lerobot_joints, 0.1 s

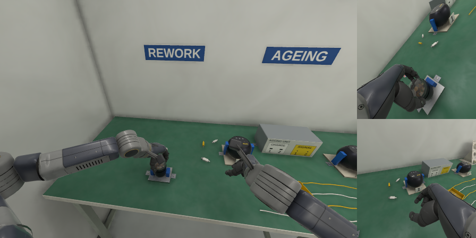R joints 45 62 -77 127 26 -100 109, 473 -125 939, 34 41 -85, 77 -64 0, 14, tips 15 26 125, 15 67 125, 6 43 75, -10 40 67, -22 39 60. L joints 54 85 -96 104 63 -54 36, 515 163 856, -1 0 -100, -93 38 1, 51, tips 14 -13 124, 24 -79 125, 5 -79 125, -10 -43 56, -22 -41 51. Torso joints 494. Base. Camera 122 14 1374, 82 13 -56, 16 -99 0
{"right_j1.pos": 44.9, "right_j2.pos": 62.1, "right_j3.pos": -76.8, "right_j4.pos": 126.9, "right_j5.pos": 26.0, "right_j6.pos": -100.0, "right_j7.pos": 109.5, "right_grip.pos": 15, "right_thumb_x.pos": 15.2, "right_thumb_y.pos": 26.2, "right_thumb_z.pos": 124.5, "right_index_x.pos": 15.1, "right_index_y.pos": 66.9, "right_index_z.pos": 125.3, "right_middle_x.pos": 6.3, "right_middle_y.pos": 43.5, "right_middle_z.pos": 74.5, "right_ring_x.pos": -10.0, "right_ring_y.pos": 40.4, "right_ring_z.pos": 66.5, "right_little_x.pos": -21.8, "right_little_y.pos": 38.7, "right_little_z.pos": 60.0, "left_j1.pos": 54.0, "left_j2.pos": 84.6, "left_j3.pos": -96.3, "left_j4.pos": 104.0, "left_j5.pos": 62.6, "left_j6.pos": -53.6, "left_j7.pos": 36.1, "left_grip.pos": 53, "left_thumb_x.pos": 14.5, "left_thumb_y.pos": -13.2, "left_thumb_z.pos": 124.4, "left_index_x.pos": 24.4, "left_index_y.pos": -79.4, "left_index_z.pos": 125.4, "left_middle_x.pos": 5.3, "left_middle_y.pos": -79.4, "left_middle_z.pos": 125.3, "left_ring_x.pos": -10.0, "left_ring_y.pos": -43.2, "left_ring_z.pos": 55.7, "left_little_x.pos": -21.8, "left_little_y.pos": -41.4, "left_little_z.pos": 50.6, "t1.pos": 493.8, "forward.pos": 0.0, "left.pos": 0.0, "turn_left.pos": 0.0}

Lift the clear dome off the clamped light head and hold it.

{"right_j1.pos": 44.9, "right_j2.pos": 62.1, "right_j3.pos": -76.8, "right_j4.pos": 127.0, "right_j5.pos": 26.0, "right_j6.pos": -100.0, "right_j7.pos": 109.5, "right_grip.pos": 15, "right_thumb_x.pos": 15.4, "right_thumb_y.pos": 26.3, "right_thumb_z.pos": 124.6, "right_index_x.pos": 14.8, "right_index_y.pos": 67.7, "right_index_z.pos": 125.4, "right_middle_x.pos": 6.3, "right_middle_y.pos": 43.4, "right_middle_z.pos": 74.6, "right_ring_x.pos": -10.1, "right_ring_y.pos": 40.4, "right_ring_z.pos": 66.5, "right_little_x.pos": -21.0, "right_little_y.pos": 38.7, "right_little_z.pos": 59.8, "left_j1.pos": 48.3, "left_j2.pos": 82.9, "left_j3.pos": -95.3, "left_j4.pos": 107.0, "left_j5.pos": 48.2, "left_j6.pos": -69.6, "left_j7.pos": 66.1, "left_grip.pos": 38, "left_thumb_x.pos": 16.8, "left_thumb_y.pos": -47.8, "left_thumb_z.pos": 115.5, "left_index_x.pos": 22.2, "left_index_y.pos": -60.6, "left_index_z.pos": 121.6, "left_middle_x.pos": 5.3, "left_middle_y.pos": -59.8, "left_middle_z.pos": 119.5, "left_ring_x.pos": -10.3, "left_ring_y.pos": -42.6, "left_ring_z.pos": 55.7, "left_little_x.pos": -21.4, "left_little_y.pos": -41.4, "left_little_z.pos": 50.5, "t1.pos": 494.0, "forward.pos": -0.2, "left.pos": 0.1, "turn_left.pos": 0.0}
